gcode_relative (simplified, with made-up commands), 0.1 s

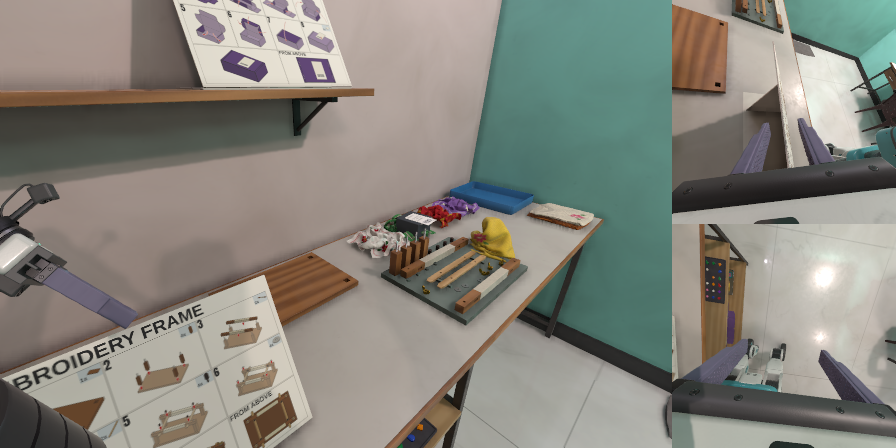R 416 -146 415, 0 0 -100, 0 -100 0, 128. L 137 572 283, 56 -42 -72, -2 -87 49, 50. Base. Head 49 24. Camera 131 69 610, 60 69 -41, 75 -66 0

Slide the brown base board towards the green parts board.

T2 G91 G1 X-0.7 Y0.9 Z0.6
